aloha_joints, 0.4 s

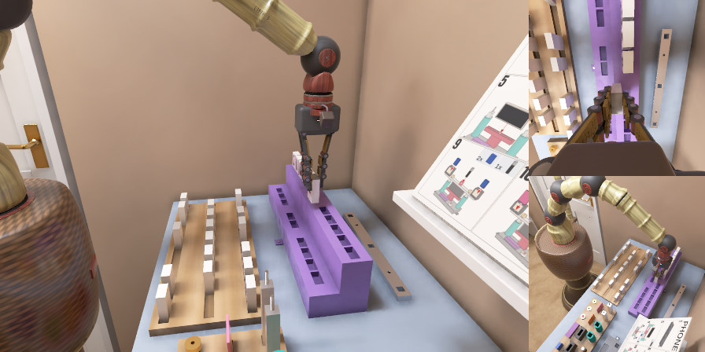R joints 6 34 21 69 1 55 -86, 725 -66 998, -1 1 -100, 98 -18 -1, 17. Torso joints 274. Base. Camera 395 -714 1303, 28 88 -38, 95 -31 -2
[0.100, 0.602, 0.373, 1.212, 0.016, 0.960, -1.499, 0.13, 0.274, 0.000, 0.000, 0.000]

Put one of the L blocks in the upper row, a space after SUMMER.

[0.134, 0.666, 0.357, 1.149, 0.009, 0.967, -1.529, 0.09, 0.274, 0.000, 0.000, 0.000]
